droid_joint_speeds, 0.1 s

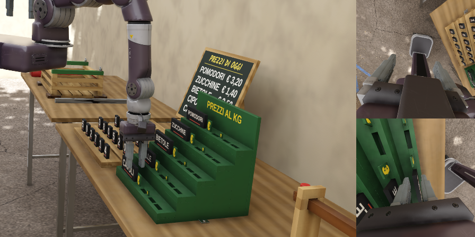R joints 103 64 11 99 3 6 -151, -25 -556 84, 0 -1 -100, -70 71 -1, 28. L joints -9 -7 10 124 0 54 9, 316 145 455, 0 0 -100, 0 -100 0, 94. Torso joints 872. Base. Camera -1290 -1150 545, 91 34 -22, 37 -92 9

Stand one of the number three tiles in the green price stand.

[0.01, -0.46, -0.03, 0.29, -0.06, 0.20, 0.06, 0.70, -0.01, 0.00, 0.00, 0.00, 0.00, 0.01, 0.01, 0.00, -0.001, 0.000, 0.000, 0.00]
